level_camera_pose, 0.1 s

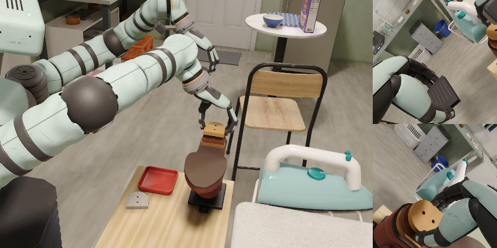R 95 470 797, 0 100 1, 98 1 -21, 45, tips 12 10 104, 18 68 105, 3 68 105. L 56 396 978, 0 100 0, -98 0 20, 43, tips 12 -11 104, 17 -66 105, 3 -66 105. Base. Camera 673, 3 50 86, 100 -5 0
R524617449500600501598501479045t500500500i500500500m500500500 L514599494500600500402500520043t500500500i500500500m500500500 B500500500

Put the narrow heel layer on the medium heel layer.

R524619449500600501598500479030t502515498i500489499m500495499 L514599494500600500402500520028t501482497i500510499m500507498
